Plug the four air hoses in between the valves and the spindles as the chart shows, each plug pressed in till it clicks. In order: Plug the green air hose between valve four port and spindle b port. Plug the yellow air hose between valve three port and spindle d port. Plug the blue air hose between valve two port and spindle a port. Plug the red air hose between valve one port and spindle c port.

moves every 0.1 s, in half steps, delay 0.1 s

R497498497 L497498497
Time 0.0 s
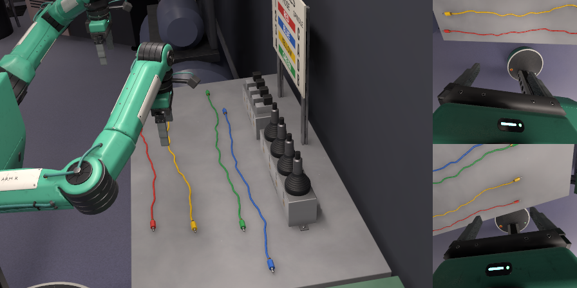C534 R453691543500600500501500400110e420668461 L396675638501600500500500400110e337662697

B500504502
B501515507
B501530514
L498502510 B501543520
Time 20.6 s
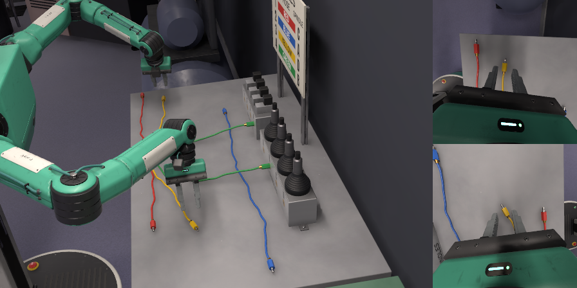C534 R464743524506594466402500482032e410679465 L423741713499594535600500501032e345664739

hold
R498504499500494500500 L498504499
R498512499500486500500 L498510499
R498520499500478500500 L498516499500498500500
R497526501500472500500 L499522497
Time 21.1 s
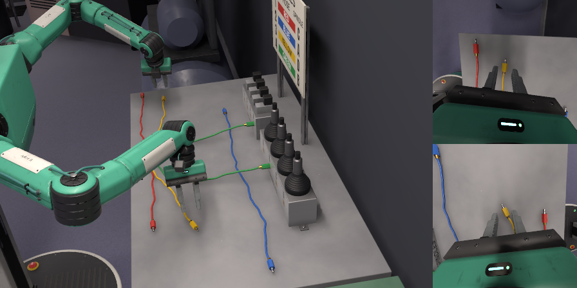C534 R464745524508594466403500476032e410680465 L423743713499594535600500501032e346665739

R499530502500468500500 L499528497500498500500
R499534504502466501500 L499534497500498500500
R499540502503472499500 L500540500500496500500e520510493
R497546501501480498500 L500548500500496500500e523512491
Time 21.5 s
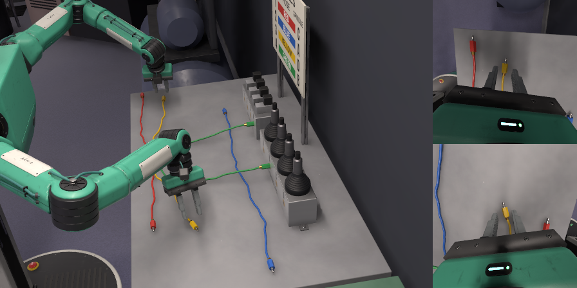C534 R464752525515594469411500454032e409682463 L423750713498594535600501503032e348667739

R498540499500490500500e501512503 L501544498499496497500e517514494
R498528499e504506506 L501534498
R497514501 L498518499500498500500
hold
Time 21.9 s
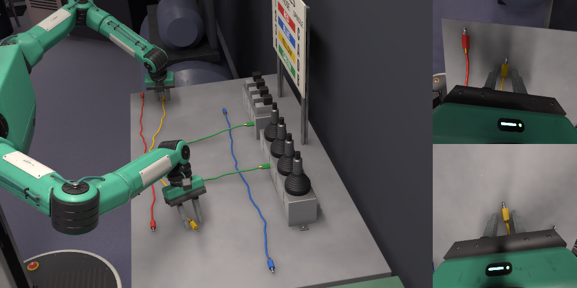C534 R464760525517594470414500448032e408684463 L424758713498594534600500505032e350669738

R498500499 L496500499
hold
R498500499500500500469 L498500499500500500468
hold
hold
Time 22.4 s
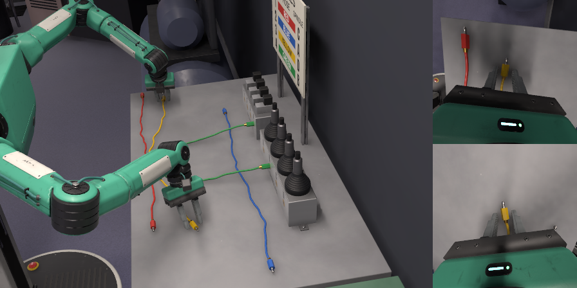C534 R464760525518594471414500449021e408685463 L424759713498594534600500506026e351670738

hold
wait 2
R499486497 L499486497500502500500
R501468498500498500500 L500468496
R506446500500494500500 L508446490500506500500
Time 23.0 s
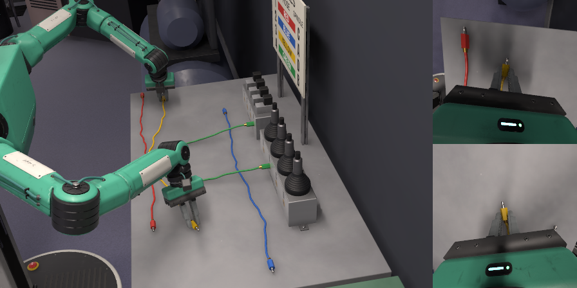C534 R464760525517594470414500449015e408685463 L424758713498594534600500505015e351669738

R511434500500492500500 L516434485500510500500
R522436500500486500500 L531436475500518500500e520470486
R526450499500482500500 L537448469500522500500
R523466500500484500500 L535466471500520500500
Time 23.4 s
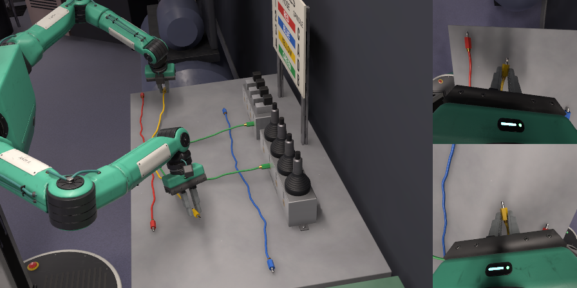C534 R467748525519594472418500443015e408680462 L427746710501594534600500498015e351665737

R517478500500488500500 L524478477500514500500
R508488501 L511488489500508500500
hold
hold
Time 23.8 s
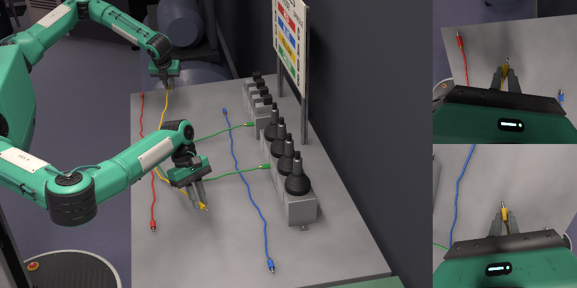C534 R471743526521594474423500436015e408678463 L433741705504594534599500487015e355662735

hold
R504500500501496498500 L508498490500506500500
R513500501501490498500 L520500482500512500500
R525500501500482500500 L535500471500520500500
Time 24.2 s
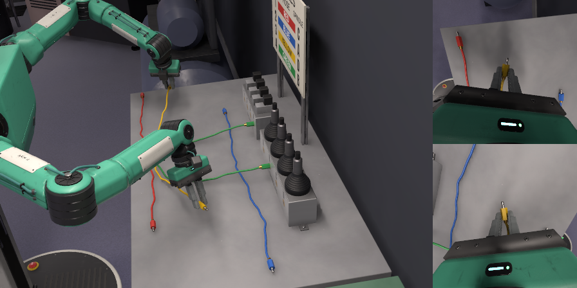C534 R471743526522594474424500435015e408678463 L434741705505594534599500485015e356662735

R533500502500476500500 L545500460501528498500
R539498504500474500500 L555496452499534497500
R541496505500472500500 L561494448499538497500e550494465
R544492504501470498500 L561492446500538500500
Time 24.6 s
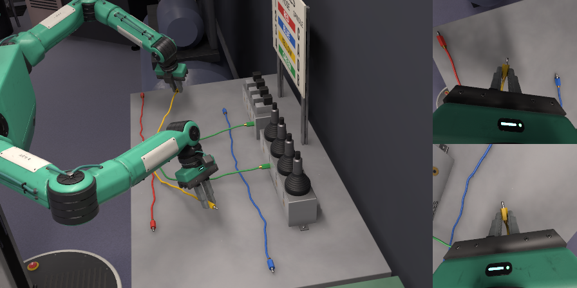C534 R478743526526594477435500424015e409678464 L443741697511594533594500467015e363662730

R544488504503470499500 L561490446500538500500
R544486504503470499500 L561486446498538499500
R543484506500470500500 L561484446499538497500
R543484506500470500500 L563482447499536497500e543496461
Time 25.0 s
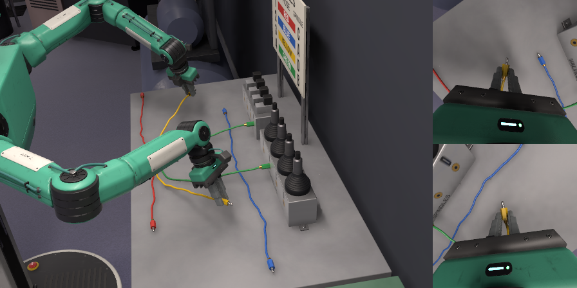C534 R487741527530594484452500412015e410678465 L456740686519594528582500442015e372661723

R543484506501470498500 L561484446501536498500e544496457
R542486503501470498500 L561486446500538500500e542502458
R542488503501470498500 L559490446500538500500e542508456
R543494506500470500500 L561494448499538497500
